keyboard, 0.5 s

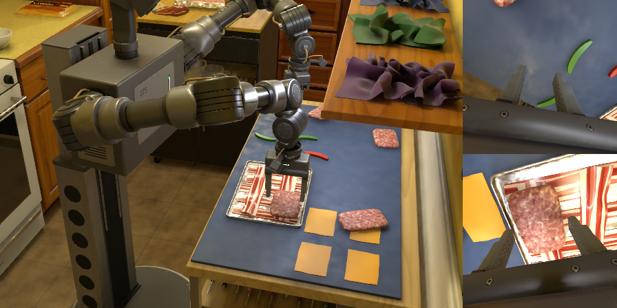R 154 859 1242, 1 100 0, -97 1 22, 80. L 225 810 1705, 0 100 0, 15 0 -99, 41. Base. Camera 916, 1 51 86, 100 -1 0

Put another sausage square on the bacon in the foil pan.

R> a62 r26 s69 e17 L> d84 f31 w79 q31 z46
